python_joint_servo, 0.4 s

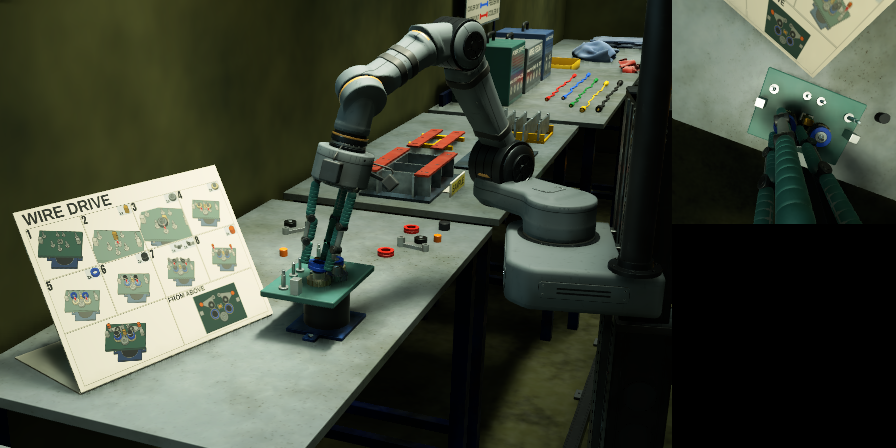R joints 43 -93 24 92 -20 59 -15, 479 221 140, 21 15 -97, 77 -64 6, 36. Torso joints 717. Base. Camera 181 1736 699, 17 -94 -31, -98 -18 1
arm.servo_j([0.756, -1.616, 0.413, 1.599, -0.347, 1.026, -0.264])
arm.gripper.move(0.036)
torso.move(0.717)
base.move(0.000, 0.000, 0.000)

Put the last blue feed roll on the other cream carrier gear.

arm.servo_j([0.775, -1.637, 0.417, 1.625, -0.343, 0.982, -0.241])
arm.gripper.move(0.028)
